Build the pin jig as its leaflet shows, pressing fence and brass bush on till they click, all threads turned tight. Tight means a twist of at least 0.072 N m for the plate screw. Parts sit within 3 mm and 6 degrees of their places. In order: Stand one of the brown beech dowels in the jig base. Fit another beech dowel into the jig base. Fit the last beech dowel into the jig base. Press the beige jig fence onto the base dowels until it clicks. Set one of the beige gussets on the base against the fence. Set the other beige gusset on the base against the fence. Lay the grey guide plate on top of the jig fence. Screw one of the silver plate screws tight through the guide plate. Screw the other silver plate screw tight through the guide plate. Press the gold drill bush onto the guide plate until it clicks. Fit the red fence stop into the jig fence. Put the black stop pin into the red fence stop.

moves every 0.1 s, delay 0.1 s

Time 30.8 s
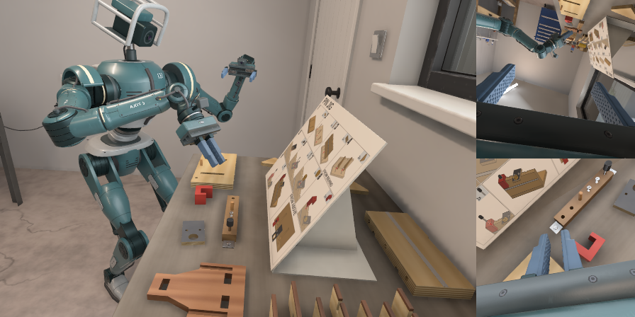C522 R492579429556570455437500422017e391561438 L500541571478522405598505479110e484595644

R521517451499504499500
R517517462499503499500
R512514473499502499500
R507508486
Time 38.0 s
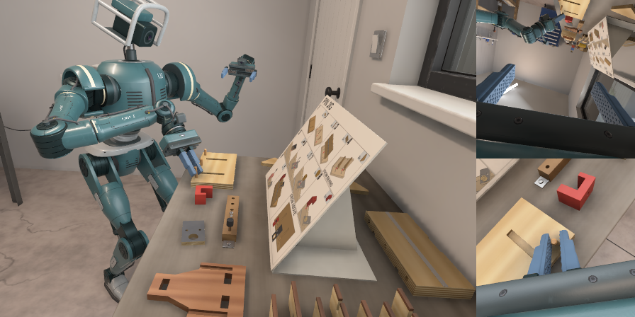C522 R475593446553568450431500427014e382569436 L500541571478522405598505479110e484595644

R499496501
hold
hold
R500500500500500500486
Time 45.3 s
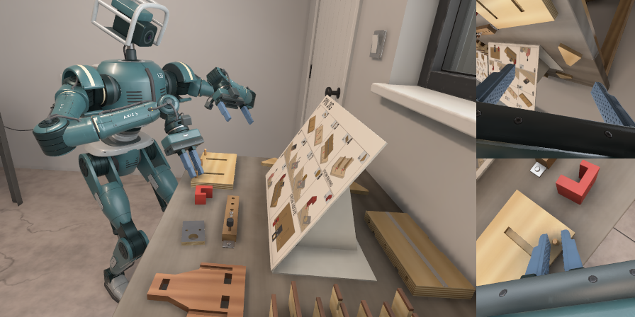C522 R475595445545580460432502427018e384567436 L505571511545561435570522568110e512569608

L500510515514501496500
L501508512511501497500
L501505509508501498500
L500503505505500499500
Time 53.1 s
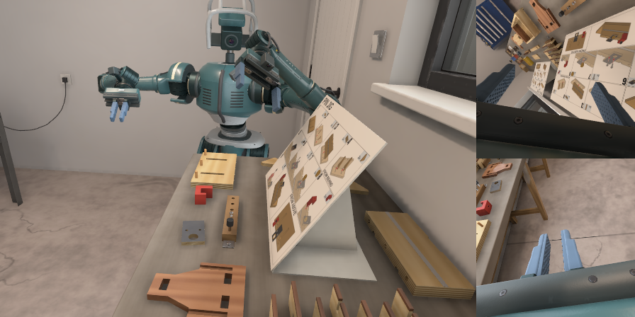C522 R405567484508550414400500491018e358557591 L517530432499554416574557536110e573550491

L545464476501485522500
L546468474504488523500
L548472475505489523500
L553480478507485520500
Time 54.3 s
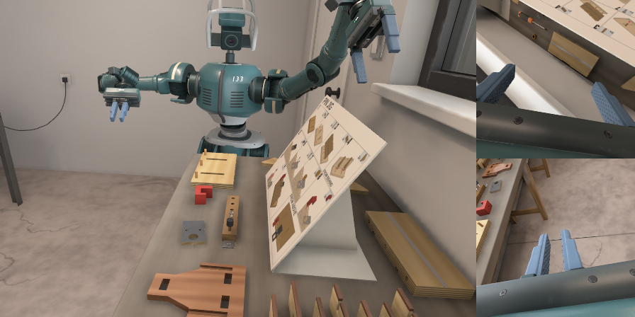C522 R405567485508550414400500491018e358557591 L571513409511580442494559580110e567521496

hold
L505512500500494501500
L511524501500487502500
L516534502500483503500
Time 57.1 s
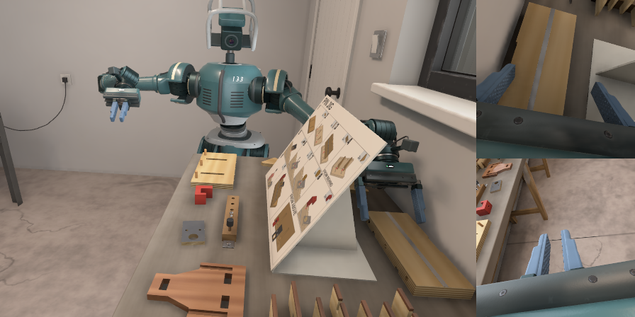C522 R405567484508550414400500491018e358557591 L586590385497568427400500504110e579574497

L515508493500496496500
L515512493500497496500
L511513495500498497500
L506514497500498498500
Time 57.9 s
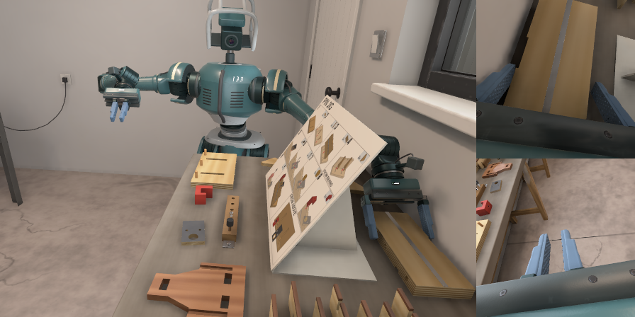C522 R405567485508550414400500491018e358557591 L591599383499568427400502503110e577573496

L498502501500502502500
L499501500
hold
L499500500500500500460
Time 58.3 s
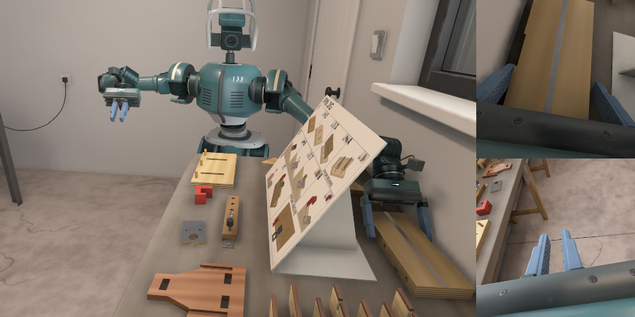C522 R405567485508550414400500491018e358557591 L590600383497568427400500504110e578573496

L499500500500500500460
L499500500500500500460
L499500499500500500460
L500500499500501500490
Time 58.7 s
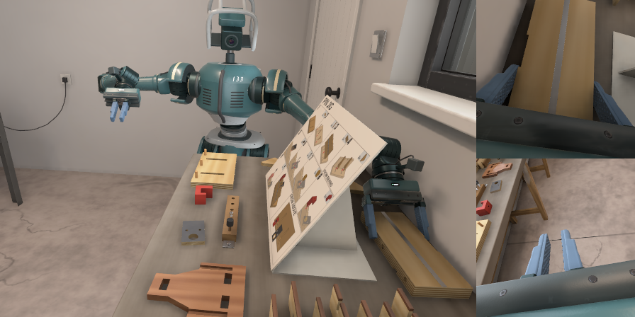C522 R405567485508550414400500491018e358557591 L590600383497568427400501504100e578574496

L500500500500501500490
L500500500500500500490
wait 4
L499493500
L496487500
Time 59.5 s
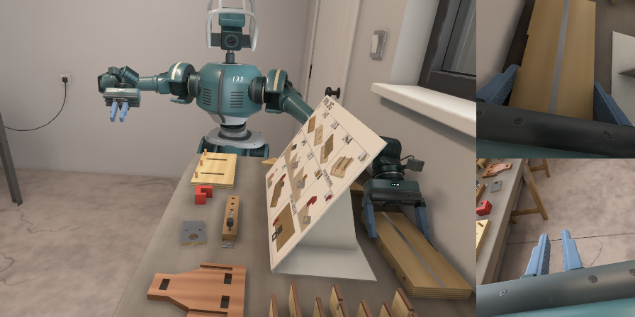C522 R405567485508550414400500491018e358557591 L590600383497568427400501505100e577573496

L493481500
L492481501
L495488500
L498495500
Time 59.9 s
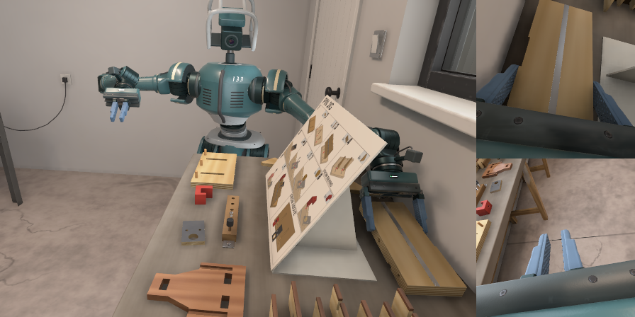C522 R405567484508550414400500491018e358557591 L587593383497568427400501504100e577572496

hold
hold
hold
hold
L501502507
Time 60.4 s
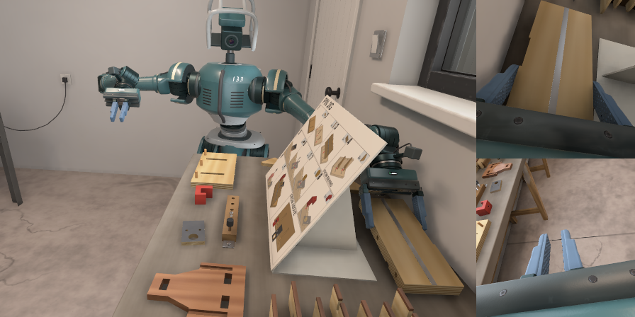C522 R405567484508550414400500491018e358557591 L587593383497568427400501505100e577572496

L502505515
L502508518
L501510516
L500511509
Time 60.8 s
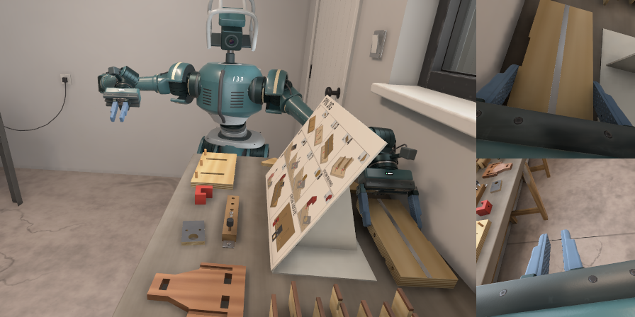C522 R405567484508550414400500491018e358557591 L588596389497568426400500504100e582579500

L500512504501500500510
L500508501
hold
L500501500
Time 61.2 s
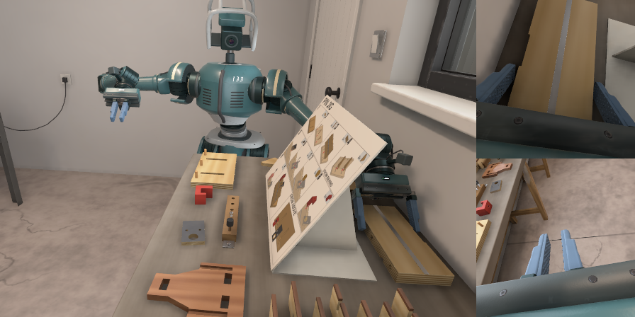C522 R405567485508550414400500491018e358557591 L588600390497568427400500504110e584582503

L500501499
L500501494
L500500489
L500500487
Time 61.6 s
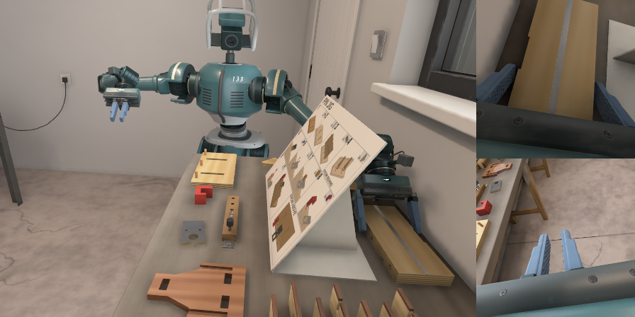C522 R405567485508550414400500491018e358557591 L588600388497568427400500504110e581580501

L500500488
hold
L500500498
hold
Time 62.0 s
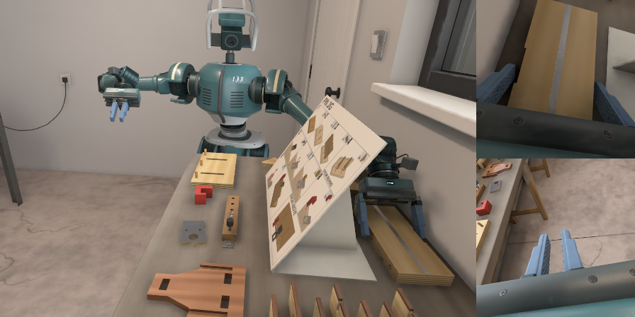C522 R405567485508550414400500491018e358557591 L588600385497568427400500504110e579577498

hold
L499501494
L498502490
L498501492
hold
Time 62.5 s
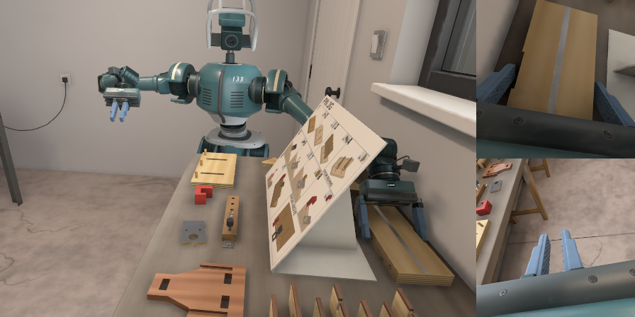C522 R405567484508550414400500491018e358557591 L588600382497568427400500504110e576574496

L501500500500500500460
L501500500500500500460
L501500500500499500460
L500500500500499500460
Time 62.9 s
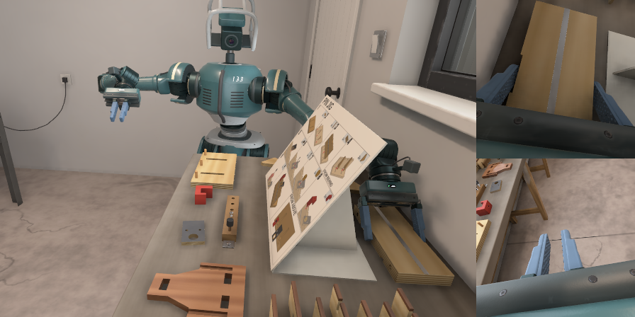C522 R405567485508550414400500491018e358557591 L587600382497568427400500505097e576573495

L500500500500500500490
L500500500500500500490
L500500500500500500490
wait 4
L499493501
L498486502
L497481503
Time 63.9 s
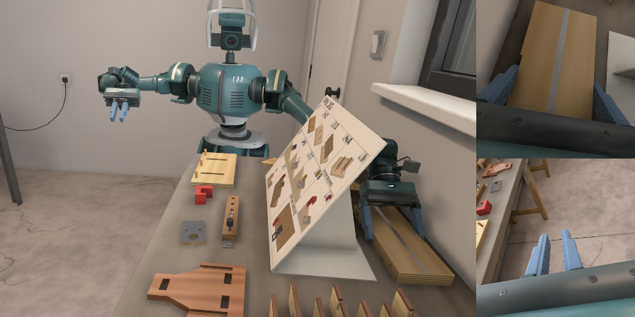C522 R405567484508550414400500491018e358557591 L587600382497569427400500504097e576573495

L496481504
L497488503499500500500
hold
hold
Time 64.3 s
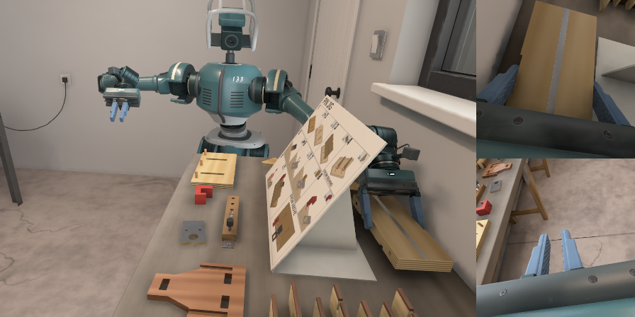C522 R405567484508550414400500491018e358557591 L586593383497568427400500504097e577573496

L496485498494498502500
L492469495489495505500
L490459493485493506500
L489455493483493507500
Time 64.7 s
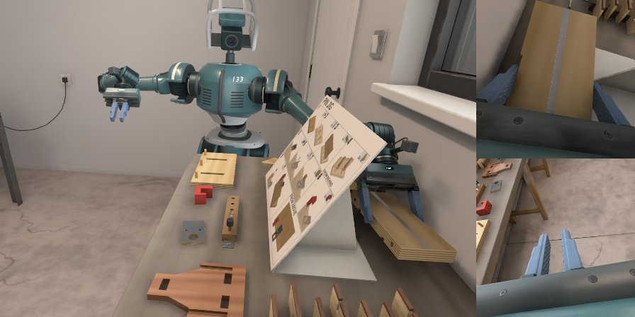C522 R405567484508550414400500491018e358557591 L585587382497562422400496501097e578575497

L488453494484494507500
L490452496487495505500
L492454503494499499500
L495456510502504494500
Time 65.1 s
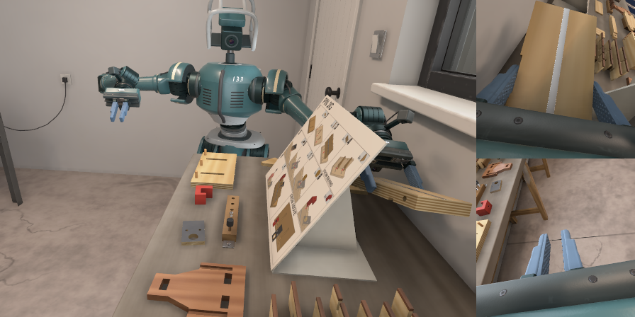C522 R405567484508550414400500491018e358557591 L580565380500543410401485493097e577575497

L498456513506506491500
L498457513507507491500
L497458513508507491500
L497457514507506490500
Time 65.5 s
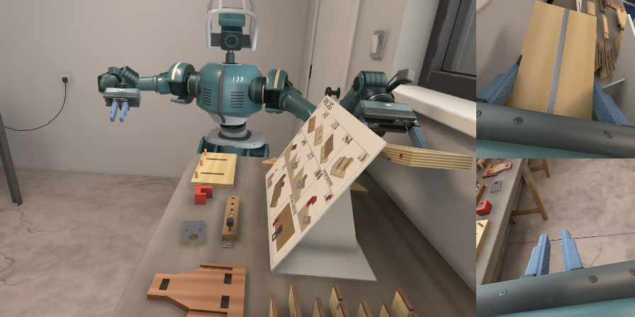C522 R405567484508550414400500491018e358557591 L578549385498549413400497500097e577565494

L494457517507505488500
L492458520508504485500
L490457522509504483500
L489457523509505482500
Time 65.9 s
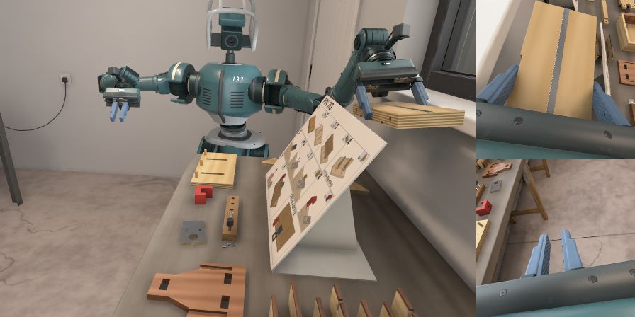C522 R405567484508550414400500491018e358557591 L576531392502559419402516509097e575549492

L488458524508505482500
L487460523507504482500
L485467516502504479500
L483476510495505475500
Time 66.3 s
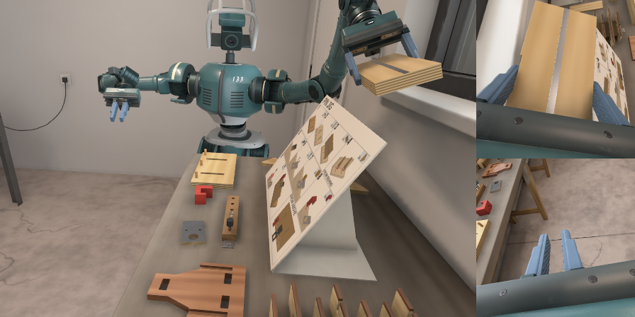C522 R405567484508550414400500491018e358557591 L571513402514566426411541519097e569533492

L480483506492506474500e508512499
L479484506492507474500
L478483506492507474500
L477483506491506474500
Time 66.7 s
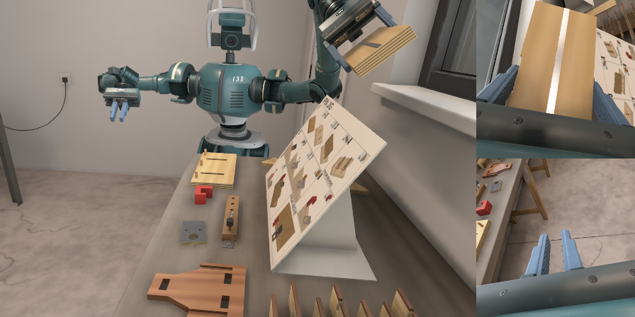C522 R405567484508550414400500491018e358557591 L563504406530548418435573519097e571536492

L477484506491506474500
L475487507492507474500
L466497510495509477500
L455508512499511481500
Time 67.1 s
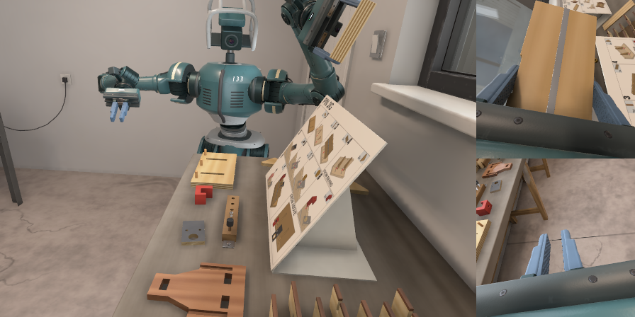C522 R405567484508550414400500491018e358557591 L551497410535519408475596511097e574542492

L447517514502513483500
L444523515503514484500
L443526516503514485500
L443526516503514485500e491507496
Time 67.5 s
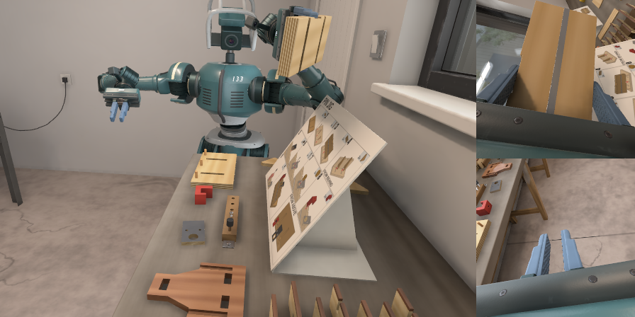C522 R405567484508550414400500491018e358557591 L531504416523513404500599514097e573545491

L444524517499514485500e493506497
L445522518495515485500
L446519520488515485500
L447517521483515486500
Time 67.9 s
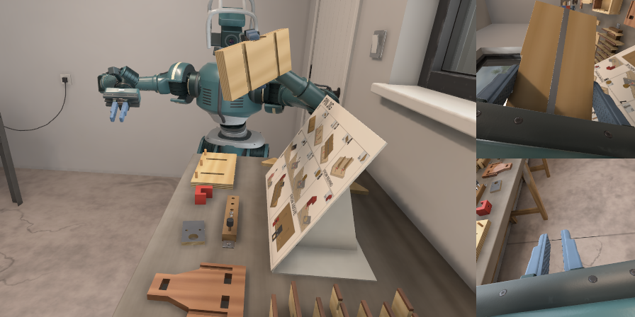C522 R405567484508550414400500491018e358557591 L507515425504508400525596508097e569549490

L447516523481515486500
L446516524480515486500
L446517525480515486500
L447517525480515486500e490511498
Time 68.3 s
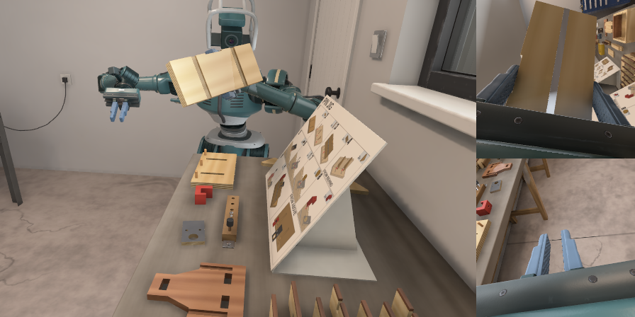C522 R405567484508550414400500491018e358557591 L484523436481480404542587474097e566557489

L448516525480515486500e489509498
L451516524481514487500e487508498
L460514520485511490500e487506498
L471510515489508492500e490503498
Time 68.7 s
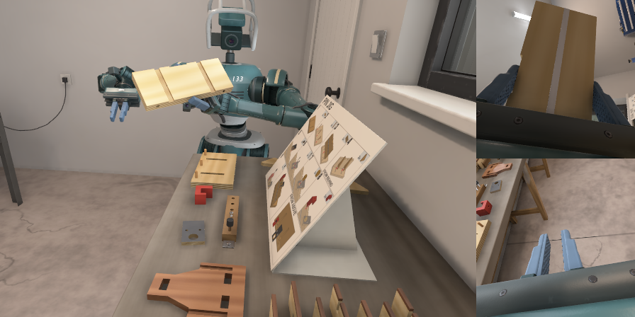C522 R405567484508550414400500491018e358556591 L461531449455459421548564440097e561561488

L484504508494504496500e494499498
L496499502498501499500e498498499
hold
hold
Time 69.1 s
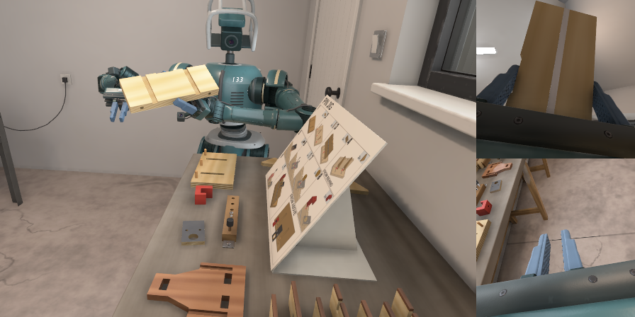C522 R405567484508550414400500491018e358557591 L453534453446455429547554430097e559562488

L500499499
hold
L500499500 B500499503
B500495513
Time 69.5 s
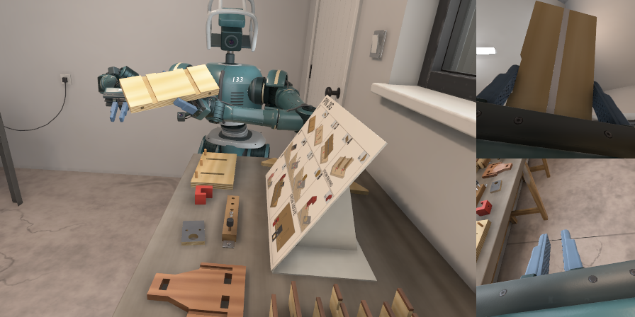C522 R405567484508550414400500491018e358557591 L453534453446455429547554430097e559562488

B500490528
B500484543
B500480554
B500477563
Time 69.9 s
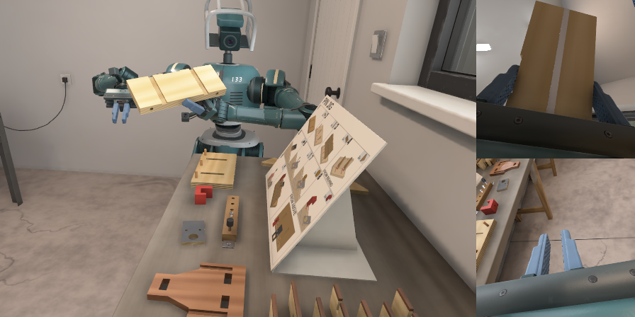C522 R410567479515550415401500483018e354557581 L460534451452455425552554434097e563562494

B500475569
B500474572
B500474572
B500475568
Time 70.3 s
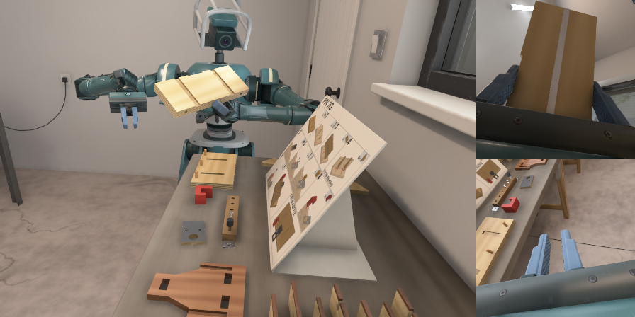C522 R424567466532550420407500463018e349557555 L479534450468455416564554446097e570562513

B500477562
B500481552
B500486540
B500491527
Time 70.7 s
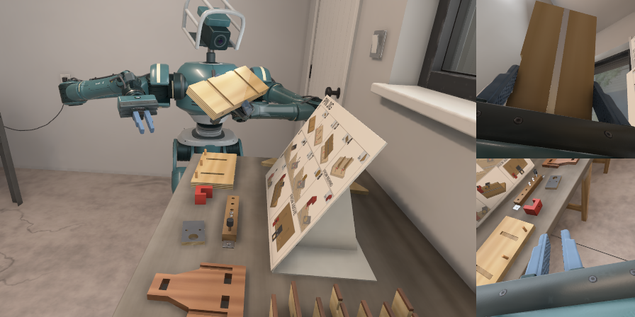C522 R439567458546550427416500446018e348557530 L496534451485455412573554459097e574562531

B500495513
hold
hold
hold
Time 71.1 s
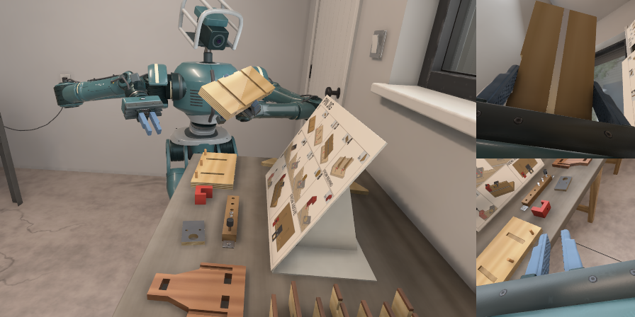C522 R443567456550550430419500442018e349557524 L501534452489455411575554463097e574562535

hold
hold
R505492501505502495503
R510483501510504490509
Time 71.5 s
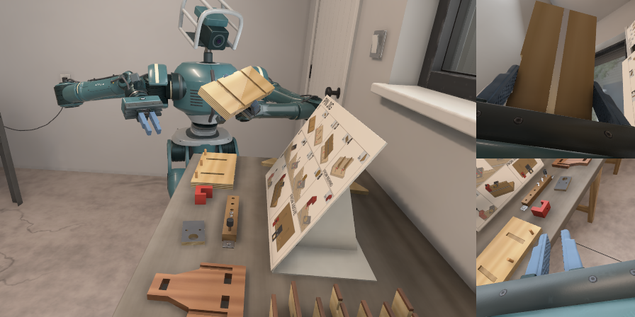C522 R444566456551551430418504443018e349557523 L500534452489455411575554463097e574562535

R515474500514506486500
R519469500517507482506
R522467501519508481500
R523467501521509481505
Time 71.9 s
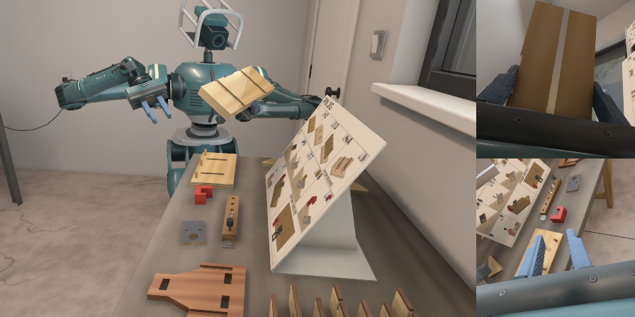C522 R452553456558553437418538457032e356557514 L500534452489455411575554463097e574562535

R524467501521509482500
R525468501521508483506
R526470501522509483500
R528471501522509484500
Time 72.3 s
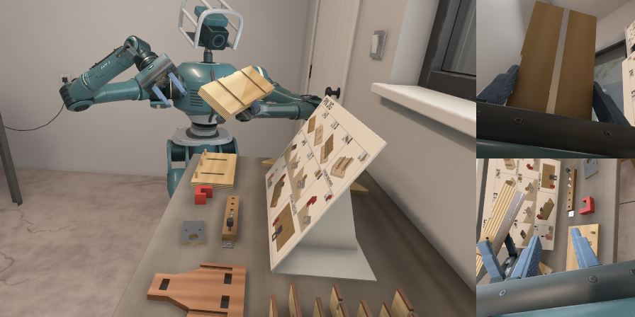C522 R461541456564554446428566480043e365554505 L500534452489455411575554463097e574562535

R530473501523509485500
R532476501523509485500e531486484
R533480501523509486500
R533483501522509488500
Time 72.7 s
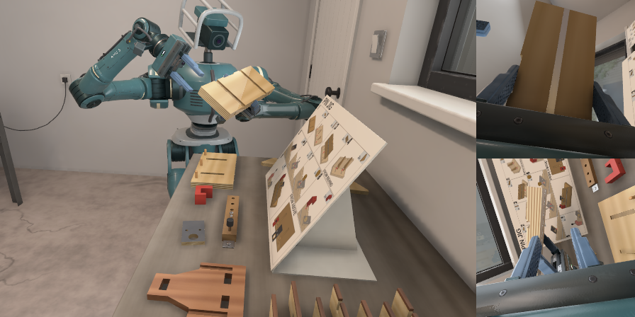C522 R476529456571555457448583520043e382548494 L500534452489455411575554463097e574562535

R528488501519507490500
R521493501514505493500
R511496501507503496500
hold
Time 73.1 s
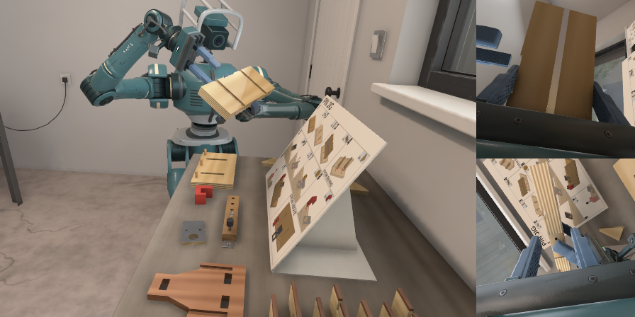C522 R486525456575556463459582541043e391545491 L500534452489455411575554463097e574562535

hold
hold
R507504498
R514509497499499500500
R517512496
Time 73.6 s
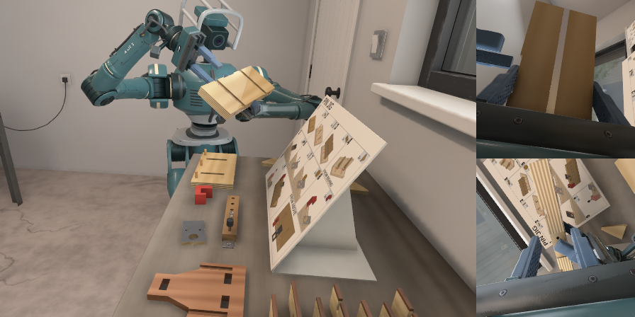C522 R487525455575555463460582541043e392546491 L500534452489455411575554463097e574562535

R515511495
R514510495
R512509495
R508505497
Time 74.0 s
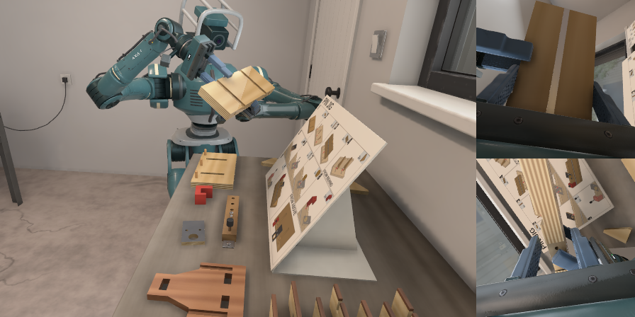C522 R495531453575555463460582540043e397548489 L500534452489455411575554463097e574562535

hold
hold
R499500501500500500460
R499500501500500500460
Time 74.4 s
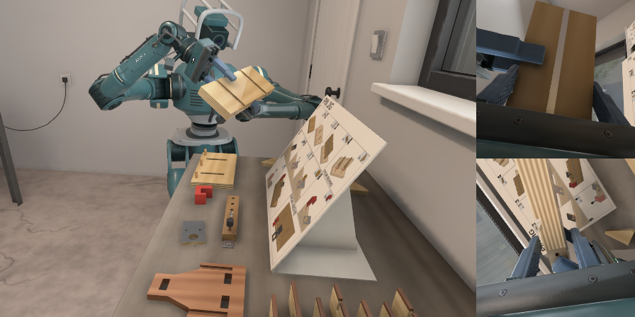C522 R496532452575555463460582540043e398548489 L500534452489455411575554463097e574562535

R500500500500500500461
hold
hold
hold
